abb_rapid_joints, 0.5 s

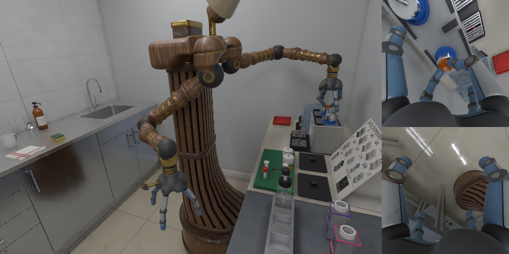R joints -6 -58 71 130 54 -97 -131, 3 -616 57, 0 0 -100, 0 100 0, 195, tips 0 -110 179, 109 0 179, 0 109 179, -109 0 179. L joints 54 96 -98 99 -86 81 -125, 705 327 258, 2 0 -100, -98 -19 -2, 20, tips 0 19 177, 120 0 175, 0 -21 178, -120 0 175. Torso joints 361. Base. Camera 383 -1243 695, -37 86 -36, 93 36 -9
T_ROB_R: MoveAbsJ [-6.1,-58.0,71.3,129.6,54.1,-97.5,-131.3], vmax, fine, tool0;
T_ROB_R: g_MoveTo 195.4;
T_ROB_R: Set_thumb [0.0,-109.6,178.9];
T_ROB_R: Set_index [109.4,0.0,179.0];
T_ROB_R: Set_middle [0.0,109.4,179.0];
T_ROB_R: Set_ring [-109.4,0.0,179.0];
T_ROB_L: MoveAbsJ [54.3,95.9,-97.7,98.7,-86.3,80.8,-125.2], vmax, fine, tool0;
T_ROB_L: g_MoveTo 20.1;
T_ROB_L: Set_thumb [0.0,19.2,177.3];
T_ROB_L: Set_index [120.2,-0.2,175.1];
T_ROB_L: Set_middle [-0.4,-20.5,177.8];
T_ROB_L: Set_ring [-119.5,-0.1,175.1];
Set_torso [360.9];
Set_base [0.0,0.0,0.0];

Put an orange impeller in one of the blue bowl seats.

T_ROB_L: MoveAbsJ [54.4,96.1,-97.5,98.9,-86.0,81.0,-125.2], vmax, fine, tool0;
T_ROB_L: g_MoveTo 37.9;
T_ROB_L: Set_thumb [0.0,30.1,179.9];
T_ROB_L: Set_index [146.4,-0.2,157.9];
T_ROB_L: Set_middle [-0.5,-27.2,179.4];
T_ROB_L: Set_ring [-146.1,-0.1,157.2];
Set_base [0.0,-0.1,0.0];
